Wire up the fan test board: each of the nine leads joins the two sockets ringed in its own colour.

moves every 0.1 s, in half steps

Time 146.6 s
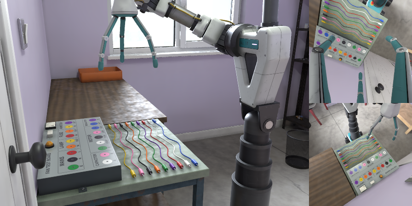C517 R477534467500600500525500403175t500404700i583548700m417548700e494477556

R504498498t500502500i498499500m502499500
Rt500507500i493496501m507496501
Rt500525505i477487506m523487506
Rt500529506i475486506m525486506
Rt500529504i475485504m525485504
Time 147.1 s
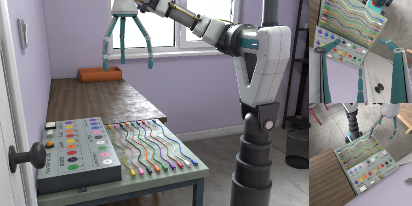C517 R477534467500600500525500403133t500427704i563536705m437536705e494477556

Rt500529502i475485502m525485502
Rt500529500i475485500m525485500
Rt500529498i475486498m525486498
Rt500521496i482490497m518490497
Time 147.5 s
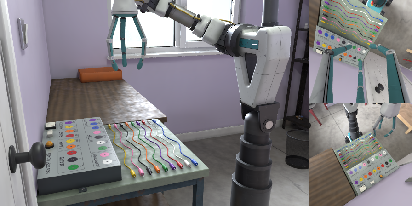C517 R477534467500600500526500403059t500465705i531518706m469518706e494477556

Rt500515496i487493496m513493496
Rt500509496i491495496m509495496
Ri494496496m506496496
hold
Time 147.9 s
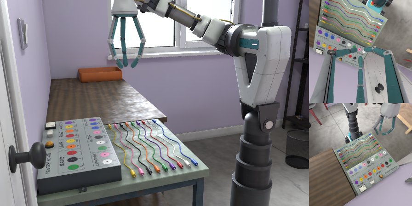C517 R477534467500600500525500403024t500482700i516509700m484509700e494477556

hold
hold
hold
hold
R505496498
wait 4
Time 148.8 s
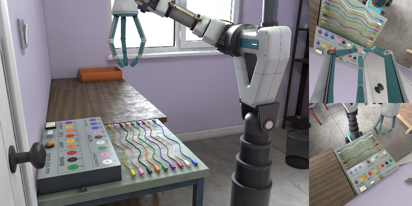C517 R477534467500600500526500403023t500482700i516509699m484509699e494477556

B498505502
B492516507
B483530513
R511496484 B477542518
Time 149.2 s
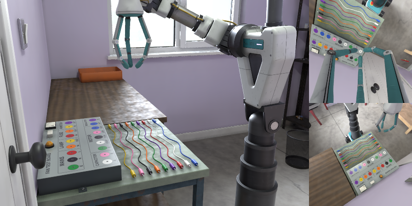C517 R484534459501600499528499404023t500482700i516509699m484509699e498477548

B475547520
B477543518
B482532514
B490516508
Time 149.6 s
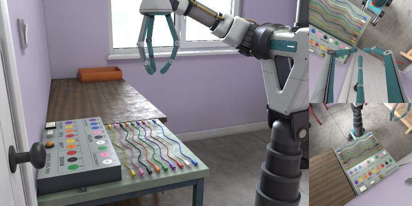C517 R501534435500600501533501406023t500482700i516509699m484509699e510477527

hold
hold
hold
hold
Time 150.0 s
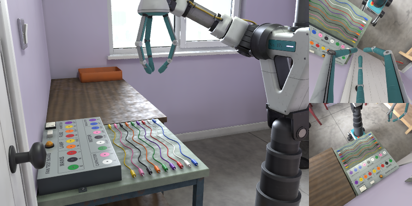C517 R499534440501600499532499405023t500482700i516509699m484509699e510477530

hold
hold
hold
hold
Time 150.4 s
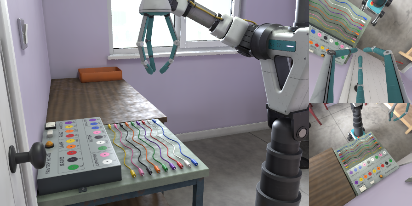C517 R500534437500600500533500406023t500482700i516509699m484509699e511477527

hold
hold
B500500500
R504500498500502500500
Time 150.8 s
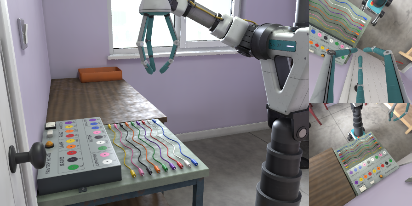C517 R500534438500600500533500405023t500482700i516509699m484509699e511477528

R503504497497506499500
R502508495497512497500
R498514495494520496500e488526512
R495520493491528495500e485532515
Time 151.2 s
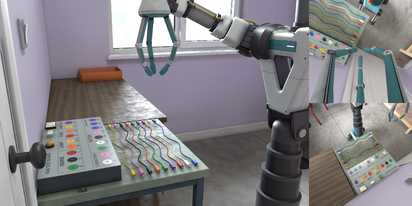C517 R500535437502600498526497403023t500482700i516509699m484509699e510478528

R494528492489536494500e481542521
R492532492487544490500e481546526
R492538492486552489500e479556531
R490542491485560485500e478564534
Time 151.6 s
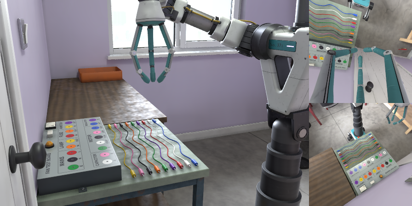C517 R498541436505599490501490401023t500482700i516509699m484509699e507485531

R490546491483568481500e480568544
R488548492482574479500e481574546
R489550494481580476500
R487554495481584471500
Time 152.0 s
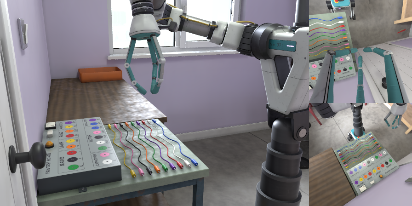C517 R496549434510597477460483410023t500482700i516509699m484509699e504495538

R486554498481590467500e489590555
R485554500484592463500e492598556
R485556505484596459500e497606563
R484554507484598454500e505594566
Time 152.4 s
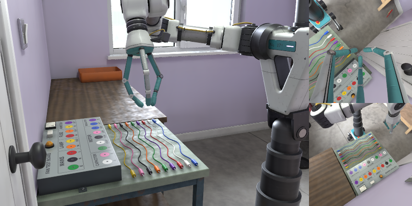C517 R494556433513592464423486437023t500482700i516509699m484509699e503509547

R484552509485600452500e512590571
R484550514486600449500e517586569
R483550516487598447500e522584569
R485548520487596445500e528578573
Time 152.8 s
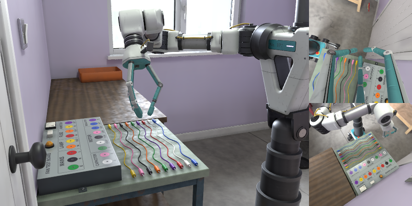C517 R490565434513584448401512494023t500482700i516509699m484509699e505522557

R486544523486594443500e532574573
R486542528488590442500e536568572
R489538529488586442500e538564566
R490536531490582443500e541558563
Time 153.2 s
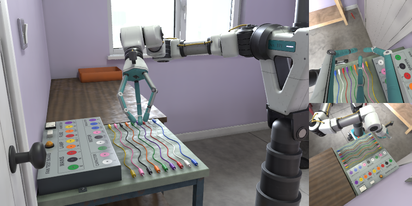C517 R488572438510576436418542538023t500482700i516509699m484509699e510533568

R490532531489578446500e542550560
R494530531490572448500e541540558
R496528530489566450500e542536556
R496524530490560452500e540530550
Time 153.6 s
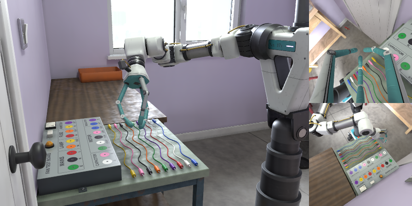C517 R486576442504570429454564561023t500482700i516509699m484509699e516541577

R498520529490554456500e538526547
R499516527491548460500e533518540
R501512522492540466500e531516535
R502510519493534470500e526512530
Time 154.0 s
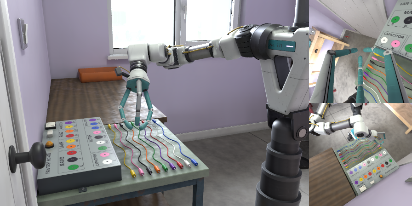C517 R485579446500566425482574565023t500482700i516509699m484509699e522544583

R502508514494528476500e522508525
R503506512496522482500e518508521
R501502508497514488500
R502500504499508492500
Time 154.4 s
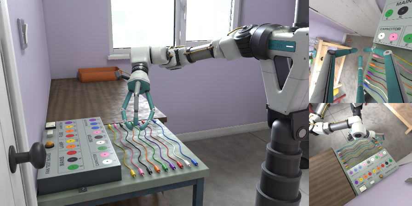C517 R485580449497564424501577564023t500482700i516509699m484509699e524546586

R503500501
hold
hold
hold
R490520493t500501500
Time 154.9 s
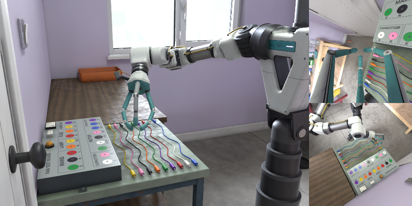C517 R485580449498564423503577564023t500482700i516509699m484509699e525546587

R478546490t500505498i494497498m506497498
R470576487t500501500i499500500m501500500
R472594486t500505499i494497499m506497499
R480606489501502502500t500498501i502501501m498501501
